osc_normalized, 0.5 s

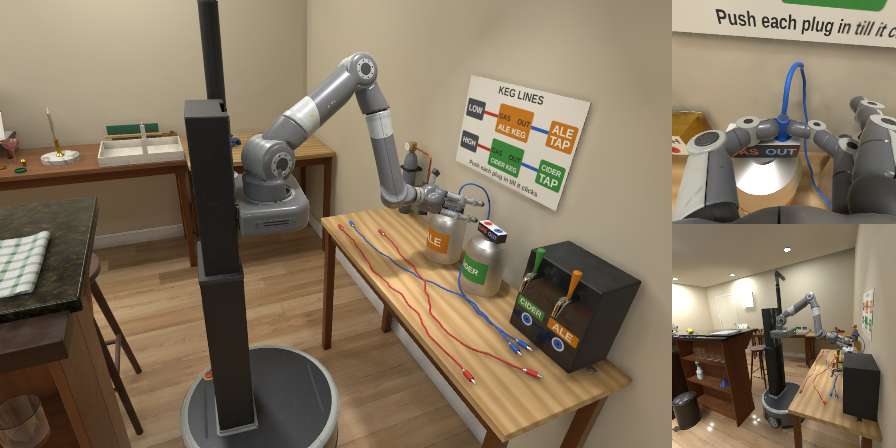R 741 42 1008, 97 8 -22, 8 -100 1, 7, tips 0 -18 157, 30 94 176, 0 13 160, -30 94 176. Base. Camera -102 -1113 1610, 28 84 -47, 95 -30 4

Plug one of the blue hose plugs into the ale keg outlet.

[-0.002, -0.002, -0.003, 0.000, 0.000, 0.000, 0.70, 0.000, -0.117, 0.037, 0.000, 0.065, -0.034, 0.000, 0.161, 0.060, 0.000, 0.063, -0.033, 0.000, 0.000, 0.000]
